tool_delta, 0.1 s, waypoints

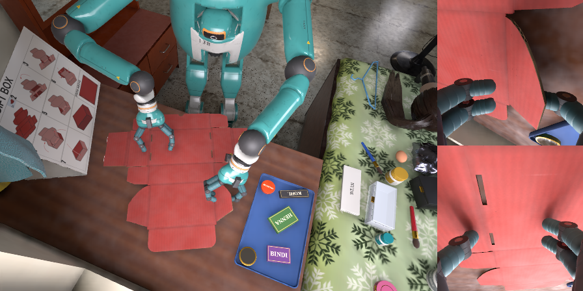R -170 773 444, 11 90 -43, 99 -6 14, 76, tips 0 -47 146, 12 46 147, -12 46 146. L 51 761 251, -32 87 -39, 94 34 0, 40, tips 0 34 130, 12 -23 130, -12 -23 130. Base. Camera 796, 5 86 51, 100 -6 0

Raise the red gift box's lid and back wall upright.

R511499514501501499501t500501500i500504502m500500500 L499502503499499494498t500497500i500501499m500501499 B500500500
